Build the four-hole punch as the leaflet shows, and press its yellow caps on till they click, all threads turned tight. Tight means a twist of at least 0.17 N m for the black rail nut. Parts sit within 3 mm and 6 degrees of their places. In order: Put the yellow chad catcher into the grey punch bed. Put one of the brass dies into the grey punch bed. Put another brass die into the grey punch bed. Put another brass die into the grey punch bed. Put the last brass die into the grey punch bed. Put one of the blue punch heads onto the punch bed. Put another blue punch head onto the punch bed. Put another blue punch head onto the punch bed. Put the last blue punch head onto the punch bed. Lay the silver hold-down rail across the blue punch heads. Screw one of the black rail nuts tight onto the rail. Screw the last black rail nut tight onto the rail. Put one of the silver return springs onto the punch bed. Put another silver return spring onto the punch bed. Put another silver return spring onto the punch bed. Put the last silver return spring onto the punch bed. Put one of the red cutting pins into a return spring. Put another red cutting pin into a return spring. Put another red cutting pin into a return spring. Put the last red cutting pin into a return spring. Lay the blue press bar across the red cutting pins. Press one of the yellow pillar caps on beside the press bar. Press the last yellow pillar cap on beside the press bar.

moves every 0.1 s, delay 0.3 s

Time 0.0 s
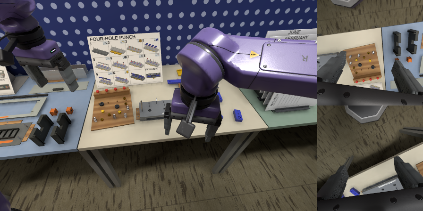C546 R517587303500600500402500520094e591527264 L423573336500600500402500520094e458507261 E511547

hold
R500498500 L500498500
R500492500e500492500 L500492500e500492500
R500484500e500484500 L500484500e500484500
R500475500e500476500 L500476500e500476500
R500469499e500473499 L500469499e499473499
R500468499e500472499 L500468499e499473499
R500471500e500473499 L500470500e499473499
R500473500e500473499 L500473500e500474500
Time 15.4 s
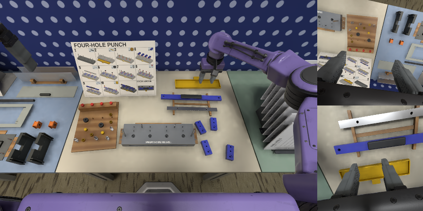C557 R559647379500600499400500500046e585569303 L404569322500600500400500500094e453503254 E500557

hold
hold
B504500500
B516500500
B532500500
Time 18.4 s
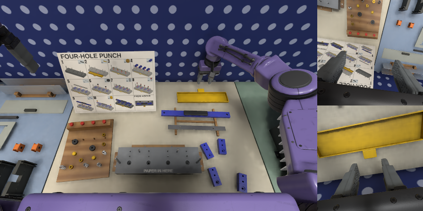C557 R559652383500600500400500500046e580574305 L404570322500600500400500500094e453503255 E500557

R500515500e502519499 L500515500e500522499
hold
hold
hold
hold
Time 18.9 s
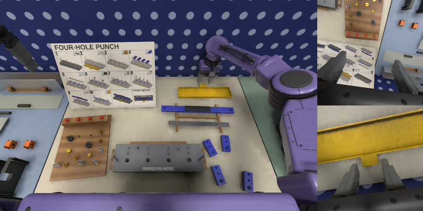C557 R559651383500600500400500500046e581573305 L404569322500600500400500500094e453503255 E500557

hold
hold
R500507500
R500514500
R500518499
R500517500
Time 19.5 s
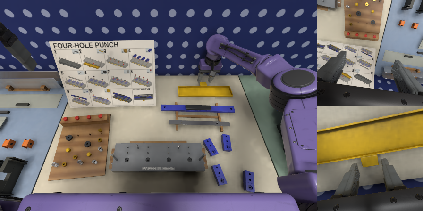C557 R559650383500600500400500500046e581573305 L404569322500600500400500500094e453503255 E500557

R499512500
hold
hold
hold
hold
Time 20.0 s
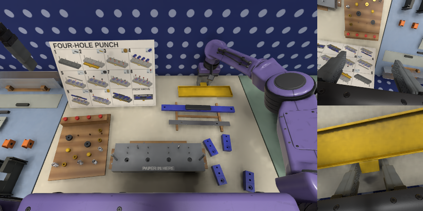C557 R559657383500600500400500500046e579576305 L404569322500600500400500500094e453503255 E500557

R500500500500500500460
R500500500500500500460
R500500500500500500460
hold
hold
hold
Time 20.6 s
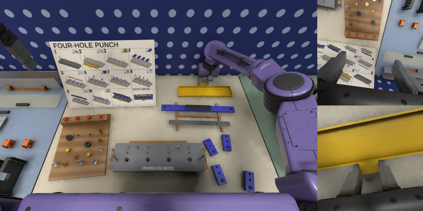C557 R559657383500600500400500500035e579576306 L404569322500600500400500500094e453503255 E500557

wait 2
R500498500 L500498500
R500492500e500493500 L500492500e500492500
R500483500e500484500 L500483500e500483500
R500474500e500476500 L500474499e500475499
R500467499e501470500 L500468499e499473498
R500469499e501471500 L500470499e499473499
R500471499e501472500 L500472500e499473500
R500474499e500474500 L500473500e500473500
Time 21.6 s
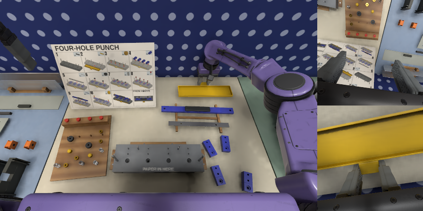C557 R559657383500600500400500500035e579576305 L404568322500600500400500500094e453503254 E500557

R500473500e500474500 L500473500e500473500
R500474500e499474500 L500475500e500474500
R500480500e498478500 L500480499e501475501
R500488499 Le501483502
hold
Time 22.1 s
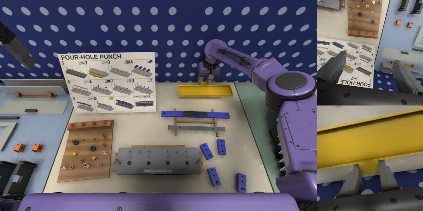C557 R559655383500600500400500500035e580575305 L404567322500600500400500500094e452503254 E500557

hold
hold
L500499500
R500499500
R500499499
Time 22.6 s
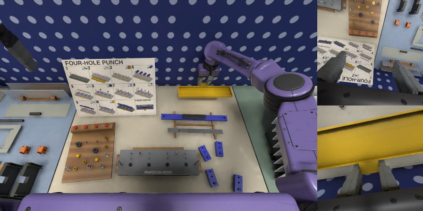C557 R559657383500600500400500500035e579576305 L404569322500600500400500500094e453503255 E500557

R499498491500498500500
R498496480500495500500
R497493463500485500500
R496491449499474500500e547477479
R495491439499464500500e549482475
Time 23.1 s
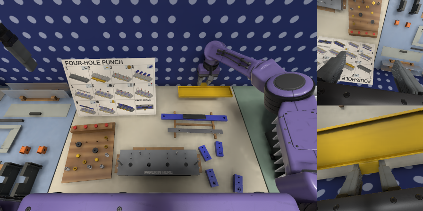C557 R559657382500600500400500500035e580576305 L404569322500600500400500500094e453503255 E500557

R495491437499457500500e546487472
R494492437498454500500e541490471
R494493438498453500500e536495472
R494493438498453500500
R495493438499453500500
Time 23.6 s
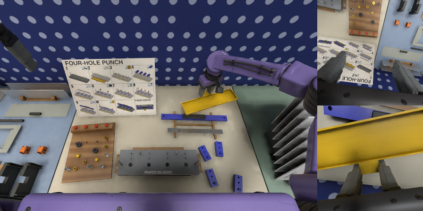C557 R557654362500600501407501462035e599567297 L404569322500600500400500500094e452503255 E500557

R495493437499452500500
R494493438499452500500e524502472
R490493443499452500500e519503477
R484493451499453500500e511503486
R474493465499453499500e498501503
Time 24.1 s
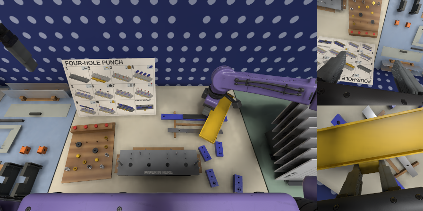C557 R555651336500600501453501412035e613565284 L404569322500600500400500500094e453503255 E500557

R463494478499453499500
R452494492500452499500
R444493502500453500500
R440493506500453501500e458501539
R439493507500453501500e454504537
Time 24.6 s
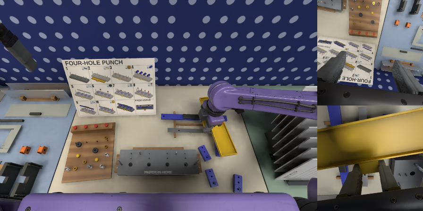C557 R546649317500600500522500402035e616566281 L404569322500600500400500500094e452503255 E500557

R439494508500453501500e454506533
R439494509500454501500e451506530
R440494508500455501500e450509526
R443494508500457501500e453509521
R454494506501465501500e461509515
